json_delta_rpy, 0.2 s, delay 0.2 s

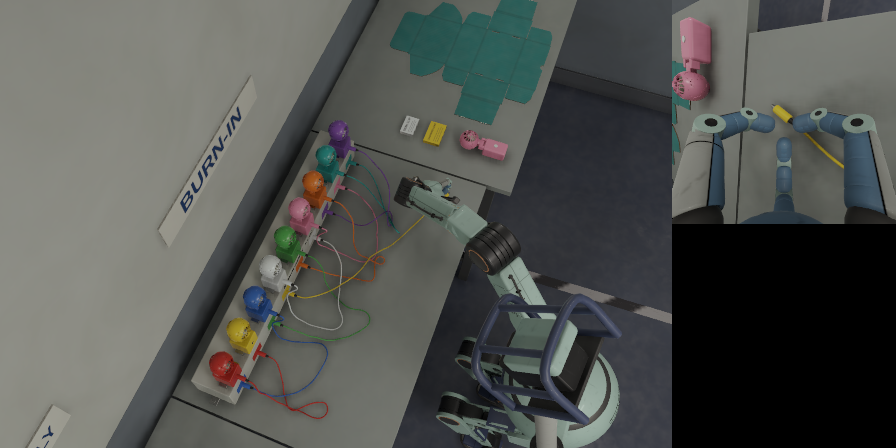R 406 -382 31, -27 -55 -79, 34 71 -61, 23, tips 0 -20 132, 17 10 133, -17 10 133. Base. Camera 211 709 1868, 22 -42 -88, -92 -40 -4

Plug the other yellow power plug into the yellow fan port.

{"arm": {"position": {"x": -1.3, "y": -3.7, "z": -7.3}, "rotation": {"roll": -0.2, "pitch": -0.1, "yaw": 0.8}, "grip": 0.13, "thumb": {"thumb_x": 0.0, "thumb_y": 5.1, "thumb_z": -0.8}, "index": {"index_x": -3.6, "index_y": -2.4, "index_z": -0.2}, "middle": {"middle_x": 4.2, "middle_y": -3.2, "middle_z": -0.2}}}
